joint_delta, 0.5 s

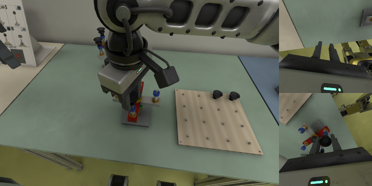R joints 94 5 -82 108 -83 97 37, 301 52 981, 0 -1 -100, -91 41 0, 34. L joints 98 80 -71 118 -75 113 20, 330 350 1051, 0 0 -100, -38 -93 0, 25. Torso joints 375. Base. Camera 115 10 1242, 62 7 -78, 12 -99 0

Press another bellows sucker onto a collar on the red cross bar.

R494503495505493494500466 B500500500
